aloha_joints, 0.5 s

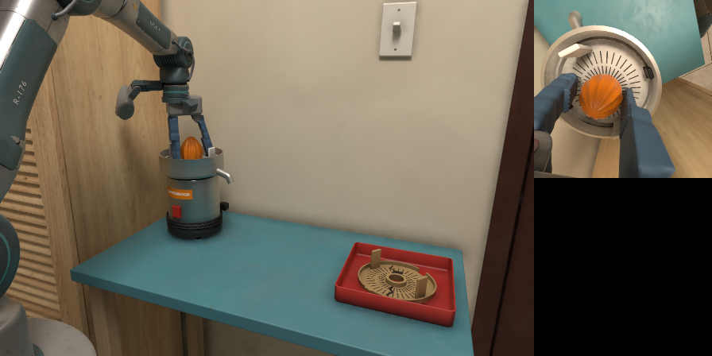R joints -2 31 80 0 69 -37, 642 17 211, 1 0 -100, -62 79 0, 67. Torso joints 43. Camera -249 -461 439, 92 26 -28, 27 -96 0
[-0.027, 0.540, 1.392, 0.000, 1.201, -0.638, 0.74, 0.043]

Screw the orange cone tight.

[0.022, 0.512, 1.438, -0.001, 1.185, -1.754, 0.74, 0.043]
